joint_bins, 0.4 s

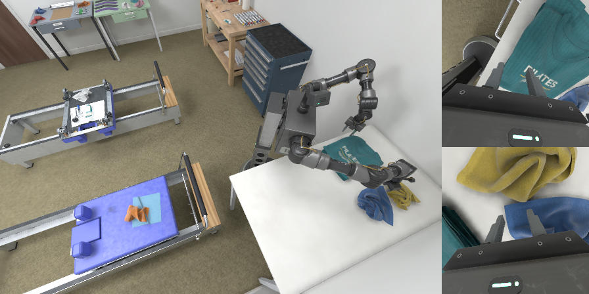R joints 93 13 -105 54 -62 1 -63, 737 -171 866, 33 8 -94, 28 -96 2, 48. L joints 122 20 -116 118 -64 20 64, 459 146 975, 0 0 -100, 85 -52 0, 47. Torso joints 673. Base. Camera -195 -909 2081, -17 52 -84, 96 27 -2

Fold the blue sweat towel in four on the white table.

126 128 130 125 128 127 135 110 129 127 129 128 128 130 123 109 128 128 128 128
